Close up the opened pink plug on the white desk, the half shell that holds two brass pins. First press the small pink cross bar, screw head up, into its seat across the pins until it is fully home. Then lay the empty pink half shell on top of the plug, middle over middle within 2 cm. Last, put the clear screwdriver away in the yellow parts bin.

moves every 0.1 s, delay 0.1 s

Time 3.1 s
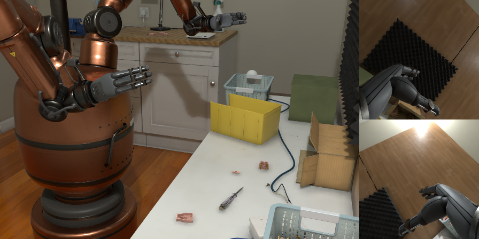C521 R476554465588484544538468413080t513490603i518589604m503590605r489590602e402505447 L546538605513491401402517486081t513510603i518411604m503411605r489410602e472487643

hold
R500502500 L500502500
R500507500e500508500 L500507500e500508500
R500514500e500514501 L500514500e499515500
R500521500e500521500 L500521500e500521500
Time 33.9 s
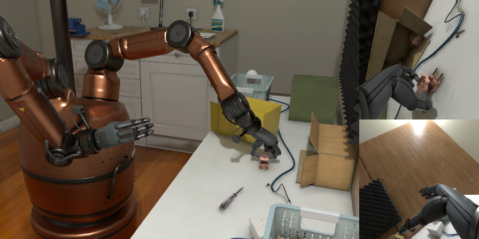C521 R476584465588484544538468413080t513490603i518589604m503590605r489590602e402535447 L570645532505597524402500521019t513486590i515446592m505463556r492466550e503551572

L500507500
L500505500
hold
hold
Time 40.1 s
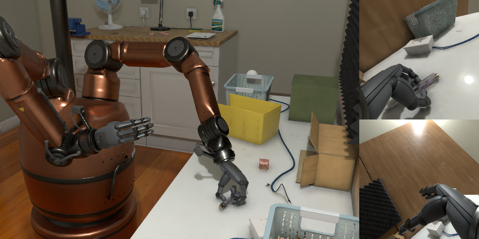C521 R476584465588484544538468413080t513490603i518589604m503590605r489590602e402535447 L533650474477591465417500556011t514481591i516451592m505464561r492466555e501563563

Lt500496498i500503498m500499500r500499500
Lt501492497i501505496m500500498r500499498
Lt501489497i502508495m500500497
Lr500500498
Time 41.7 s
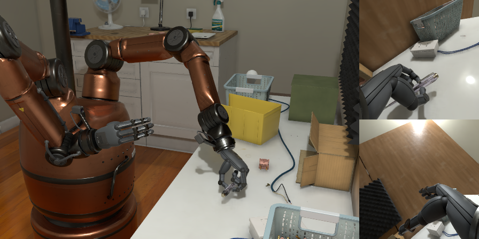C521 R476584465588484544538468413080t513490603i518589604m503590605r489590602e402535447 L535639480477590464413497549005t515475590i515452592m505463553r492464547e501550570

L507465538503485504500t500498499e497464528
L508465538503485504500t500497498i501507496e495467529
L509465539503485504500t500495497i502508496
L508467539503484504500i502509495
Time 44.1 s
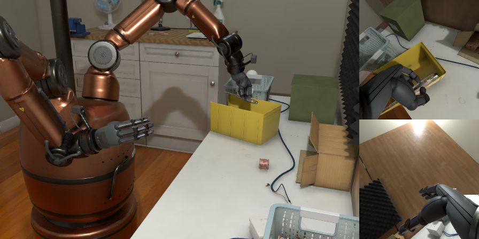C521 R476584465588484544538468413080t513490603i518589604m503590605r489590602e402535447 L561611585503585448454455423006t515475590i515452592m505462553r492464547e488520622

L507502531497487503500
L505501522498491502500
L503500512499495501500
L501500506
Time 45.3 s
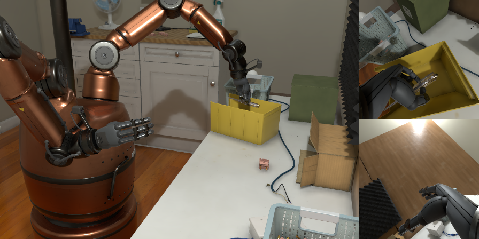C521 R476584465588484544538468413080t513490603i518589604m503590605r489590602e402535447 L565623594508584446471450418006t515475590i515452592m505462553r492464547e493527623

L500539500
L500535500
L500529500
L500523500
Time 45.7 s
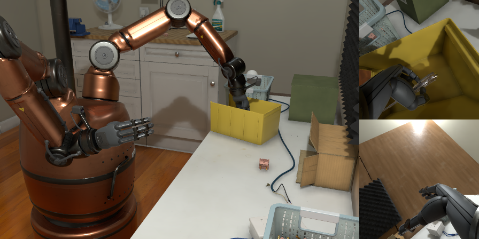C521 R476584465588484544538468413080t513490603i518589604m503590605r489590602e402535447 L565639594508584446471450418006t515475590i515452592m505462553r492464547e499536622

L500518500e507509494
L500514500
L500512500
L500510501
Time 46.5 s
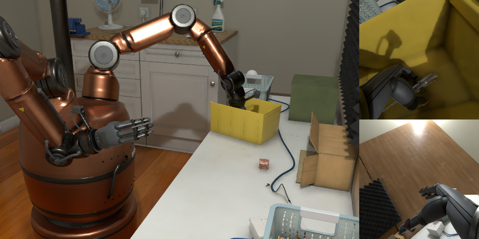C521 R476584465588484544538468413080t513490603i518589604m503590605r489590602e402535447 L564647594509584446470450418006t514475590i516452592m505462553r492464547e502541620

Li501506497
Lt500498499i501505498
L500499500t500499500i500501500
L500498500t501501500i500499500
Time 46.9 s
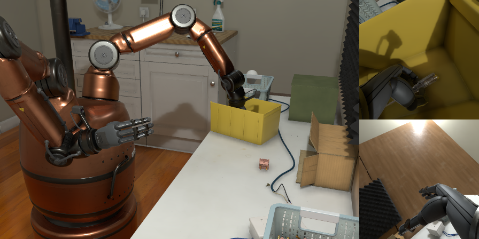C521 R476584465588484544538468413080t513490603i518589604m503590605r489590602e402535447 L564647594509584446470450418006t513475591i515452592m505462553r492464547e502540620

Lt500504501i500497500
Lt500506501i500495499
Lt500506501i499491499m500501504r500501504
Lt500501499i498491499m500500505r500502505
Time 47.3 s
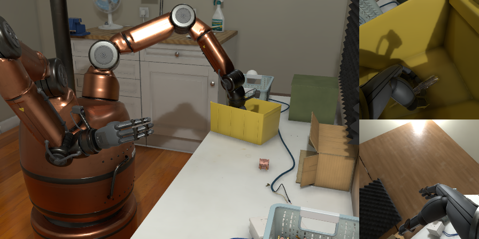C521 R476584465588484544538468413080t513490603i518589604m503590605r489590602e402535447 L564647594509584446470450418014t513481592i515447591m505462554r492464548e502540620

Lt501497499i499492500m500500505r500502506
L499497501t499506499i497482499m500500504r500501504
L499492501t499514506i497471506m500501504r500500503
L500485500t499515507i498473506
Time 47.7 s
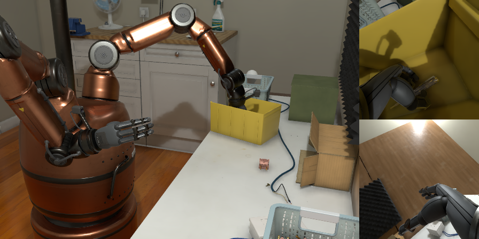C521 R476584465588484544538468413080t513490603i518589604m503590605r489590602e402535447 L564645595509584446471450418028t513486592i512428593m505463560r492466554e501539620

L500480500t499510506i500489506
L500475500t500506503r500500501
L500467500i501507502
L500459500i500507501
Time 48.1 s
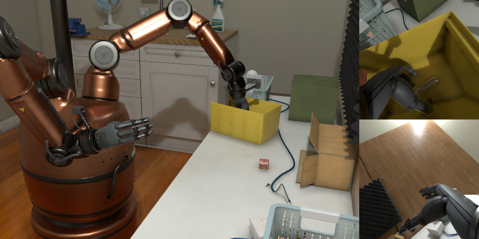C521 R476584465588484544538468413080t513490603i518589604m503590605r489590602e402535447 L565634594509584446470450418044t513497599i512418599m505463562r492466555e497533622

L499455500
L499453500i500503500
L498452500
L495454500
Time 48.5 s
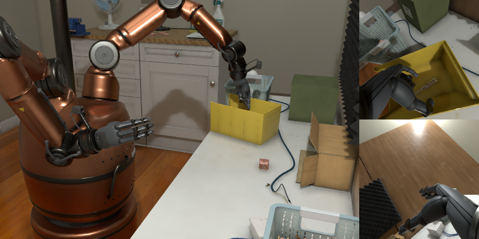C521 R476584465588484544538468413080t513490603i518589604m503590605r489590602e402535447 L564614594509584446470450418042t513498599i512423599m505463562r492466555e490523624

L491460500
L489468501
L490476500
L493485500
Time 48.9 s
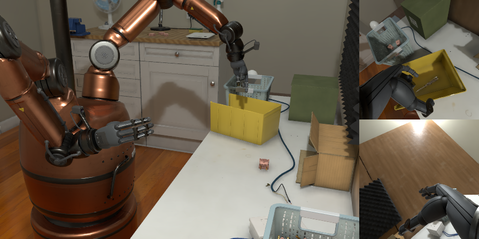C521 R476584465588484544538468413080t513490603i518589604m503590605r489590602e402535447 L560600595509584446470450418042t513498599i512423599m505463562r492466555e482515625

L497493500
hold
hold
hold
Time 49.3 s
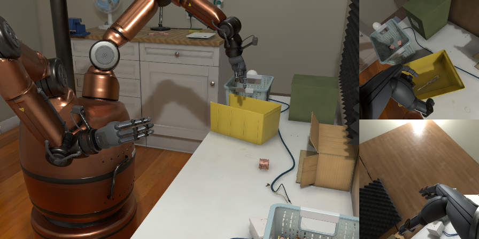C521 R476584465588484544538468413080t513490603i518589604m503590605r489590602e402535447 L559598595508584446470450419042t513498599i512423599m505463562r492466555e481515626

hold
hold
hold
hold
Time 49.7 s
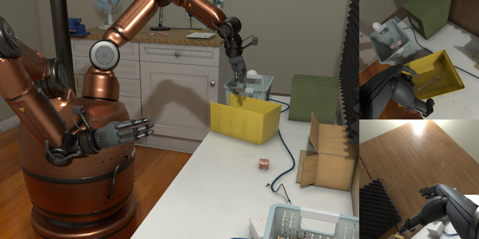C521 R476584465588484544538468413080t513490603i518589604m503590605r489590602e402535447 L559598595508584446470450419042t513498599i512423599m505463562r492466555e481515626

hold
hold
hold
hold
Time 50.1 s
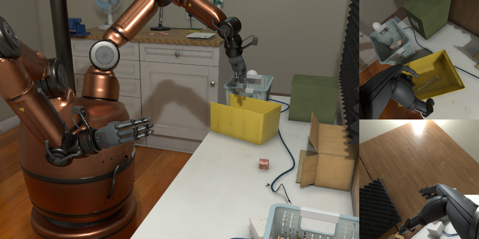C521 R476584465588484544538468413080t513490603i518589604m503590605r489590602e402535447 L559598595508584446470450419042t513498599i512423599m505463562r492466555e481515626

done
